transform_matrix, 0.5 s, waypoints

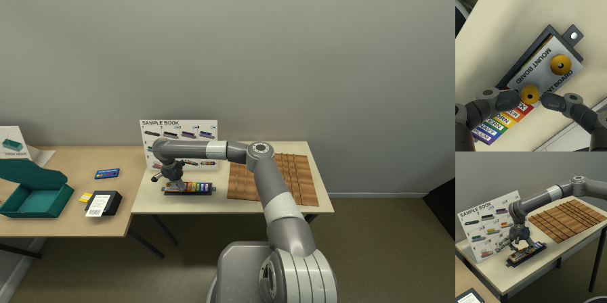R 504 423 55, -2 -1 -100, 78 63 -2, 24, tips 0 -25 158, 30 124 157, 0 22 160, -30 125 157. Base. Camera 17 157 896, 65 0 -76, 1 -100 0
matrix: -0.626 0.779 -0.019 0.504 0.780 0.626 -0.011 0.423 0.003 -0.021 -1.000 0.055; gripper: 0.024; thumb: 0.000 -0.025 0.158; index: 0.030 0.124 0.157; middle: 0.000 0.022 0.160; ring: -0.030 0.125 0.157
base: 0.000 0.000 0.000

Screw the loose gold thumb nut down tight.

matrix: -0.620 0.785 -0.018 0.504 0.785 0.620 -0.011 0.423 0.003 -0.021 -1.000 0.055; gripper: 0.013; thumb: 0.000 -0.021 0.157; middle: 0.000 0.017 0.160; ring: -0.030 0.124 0.157
